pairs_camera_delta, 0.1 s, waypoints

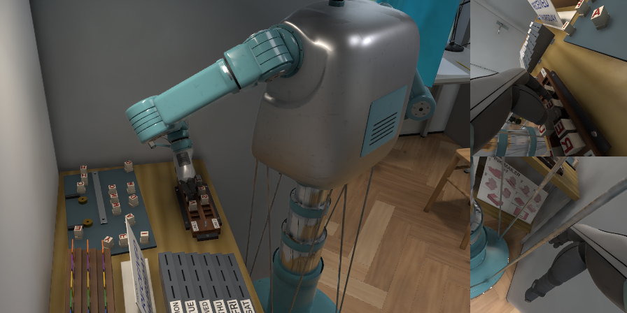R 220 49 1598, 8 85 52, -99 2 12, 96, tips 15 -12 123, 21 106 124, 4 106 125. L -136 115 1360, 15 81 57, -26 -52 81, 8, tips 16 -30 124, 16 -61 126, 7 -45 62. Base. Camera 869, 7 -85 -53

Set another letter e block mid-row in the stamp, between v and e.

R: position x=+0 y=+0 z=+0 rotation rx=-0.2 ry=+0.4 rz=+0.0 | L: position x=+0 y=+0 z=+0 grip=+2 thumb thumb_x=+0 thumb_y=+1 thumb_z=+0 index index_x=+0 index_y=-1 index_z=+0 middle middle_x=+0 middle_y=+0 middle_z=+0 | base forward=+0 left=+0 turn_left=+0.0
